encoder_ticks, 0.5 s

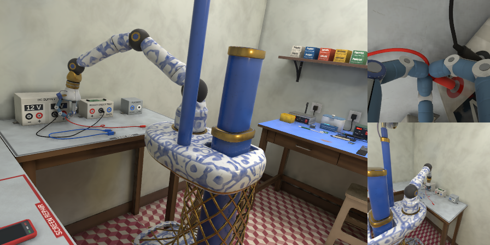R joints -20 53 20 74 -15 47 35, 565 336 38, 9 15 -99, 99 10 10, 2, tips 0 -8 134, 8 4 134, -10 0 132. Torso joints 518. Base. Camera -667 797 417, 67 -69 -27, -69 -71 12
1819,2645,2274,2894,1877,2584,2443,2,0,-8,134,8,4,134,-10,0,132,518,0,0,2048

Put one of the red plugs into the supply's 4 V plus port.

1814,2658,2262,2866,1874,2587,2455,0,0,0,129,0,0,128,-1,1,128,518,0,0,2048
